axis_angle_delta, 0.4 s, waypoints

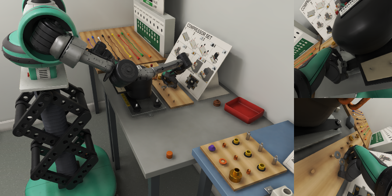R 581 -84 808, 20 8 -98, -35 94 0, 10, tips 17 30 106, 18 66 107, 6 44 68, -10 40 60, -21 39 55. L 338 -20 853, 0 0 -100, -99 -17 0, 11, tips 17 -29 106, 18 -65 107, 7 -45 64, -10 -42 57, -22 -41 52. Base. Camera 53 -1113 1485, 30 78 -55, 93 -36 -1

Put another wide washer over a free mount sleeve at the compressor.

right position: 0.0 -0.3 0.4; rotation: -0.94 0.34 0.04 0.3; gripper: 0.0; thumb: 0.0 0.2 -0.1; index: 0.1 -0.4 -0.1; middle: 0.0 0.1 -0.4; ring: 0.0 0.2 -0.3; little: 0.0 0.1 -0.1
left position: 0.1 0.0 0.0; rotation: -0.05 0.22 -0.97 0.1; gripper: 0.0; thumb: 0.0 -0.3 -0.1; index: 0.1 0.4 -0.1; middle: 0.0 0.0 0.0; ring: 0.0 0.0 0.0; little: 0.1 0.1 0.1
base: 0.0 0.0 0.0
